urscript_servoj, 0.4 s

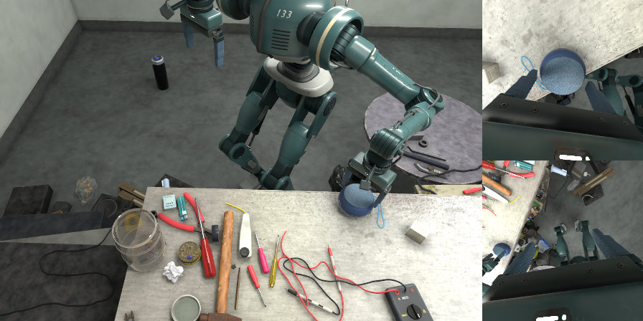R joints 129 4 -98 73 -51 97 -111, 414 40 1177, 0 0 -100, 0 -100 0, 110. L joints -41 58 51 114 71 -104 0, 255 523 876, 1 -2 -100, 2 -100 2, 94. Torso joints 365. Camera 898 690 1699, -44 -46 -77, -73 69 1
servoj([2.2527, 0.0691, -1.7017, 1.2710, -0.8973, 1.7005, -1.9416]) # right
rq_move(0) # right
servoj([-0.7123, 1.0137, 0.8888, 1.9948, 1.2436, -1.8095, -0.0055]) # left
rq_move(37) # left
set_torso([0.365])

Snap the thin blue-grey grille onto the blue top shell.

servoj([-0.7166, 1.0006, 0.8609, 1.9923, 1.2190, -1.7774, -0.0106]) # left
rq_move(60) # left
